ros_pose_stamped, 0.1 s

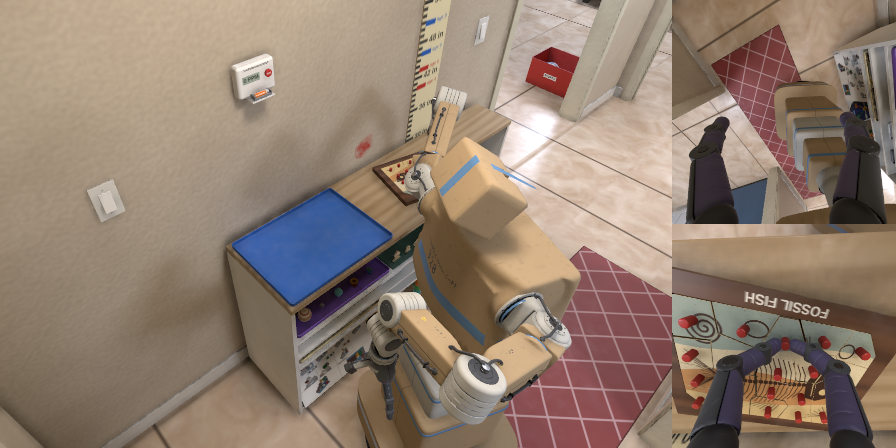R -214 -658 40, 0 0 -100, 95 33 0, 7, tips 0 -10 145, 0 13 146. L 365 161 183, 1 0 -100, 0 -100 0, 126, tips 0 75 146, 0 -74 147. Base. Camera 655 655 1286, -24 -67 -70, -95 32 1
right_pose: {position: {x: -0.2140, y: -0.6583, z: 0.0403}, orientation: {x: 0.580, y: 0.814, z: -0.002, w: 0.002}}
right_gripper: {position: 0.0066}
right_thumb: {thumb_x: 0.0000, thumb_y: -0.0103, thumb_z: 0.1455}
right_index: {index_x: 0.0000, index_y: 0.0129, index_z: 0.1458}
left_pose: {position: {x: 0.3647, y: 0.1607, z: 0.1827}, orientation: {x: 1.000, y: -0.001, z: 0.003, w: 0.001}}
left_gripper: {position: 0.1261}
left_thumb: {thumb_x: 0.0000, thumb_y: 0.0745, thumb_z: 0.1460}
left_index: {index_x: 0.0000, index_y: -0.0740, index_z: 0.1466}
base: {forward: 0.0000, left: 0.0000, turn_left: 0.000}

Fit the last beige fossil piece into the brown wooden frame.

right_pose: {position: {x: -0.2140, y: -0.6584, z: 0.0380}, orientation: {x: 0.580, y: 0.814, z: -0.002, w: 0.002}}
right_gripper: {position: 0.0000}
right_thumb: {thumb_x: 0.0000, thumb_y: -0.0016, thumb_z: 0.1416}
right_index: {index_x: 0.0000, index_y: -0.0008, index_z: 0.1401}
left_pose: {position: {x: 0.3648, y: 0.1606, z: 0.1826}, orientation: {x: 1.000, y: -0.001, z: 0.003, w: 0.001}}
base: {forward: 0.0001, left: 0.0000, turn_left: 0.000}
